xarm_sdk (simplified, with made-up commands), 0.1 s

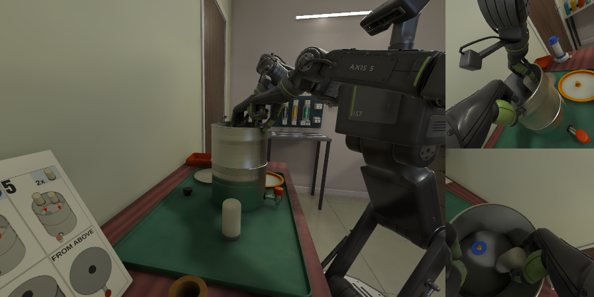R 487 -170 252, 0 1 -100, 81 -59 0, 28, tips 13 16 124, 15 74 125, 7 44 72, -10 40 64, -22 39 57. L 478 -42 281, 10 -24 -97, -37 89 -26, 0, tips 16 -42 123, 17 -54 125, 6 -45 62, -10 -43 56, -22 -42 51. Base. Camera 766 503 359, -28 -93 -23, -96 28 1
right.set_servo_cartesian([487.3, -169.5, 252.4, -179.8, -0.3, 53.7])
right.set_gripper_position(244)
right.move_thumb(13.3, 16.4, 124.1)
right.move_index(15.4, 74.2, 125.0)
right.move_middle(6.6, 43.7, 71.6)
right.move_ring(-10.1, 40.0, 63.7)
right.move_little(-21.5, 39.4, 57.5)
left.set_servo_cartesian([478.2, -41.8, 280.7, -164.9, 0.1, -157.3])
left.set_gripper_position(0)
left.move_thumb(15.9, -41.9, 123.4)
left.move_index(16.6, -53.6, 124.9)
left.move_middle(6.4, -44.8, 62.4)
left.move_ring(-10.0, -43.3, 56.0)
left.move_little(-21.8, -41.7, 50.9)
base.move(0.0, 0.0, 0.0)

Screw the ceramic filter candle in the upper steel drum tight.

right.set_servo_cartesian([488.1, -168.4, 253.3, -180.4, -0.1, 28.7])
right.set_gripper_position(111)
right.move_thumb(17.3, 35.4, 121.1)
right.move_index(16.4, 58.2, 122.0)
right.move_middle(6.6, 43.7, 68.6)
right.move_ring(-10.1, 40.0, 60.7)
right.move_little(-20.5, 40.4, 55.5)
left.set_servo_cartesian([478.4, -40.7, 278.6, -165.0, 0.1, -157.4])
left.move_thumb(18.8, -70.3, 109.1)
left.move_index(23.5, -19.8, 103.9)
left.move_middle(6.4, -44.8, 62.2)
left.move_ring(-10.1, -43.5, 55.9)
left.move_little(-21.1, -40.8, 51.5)
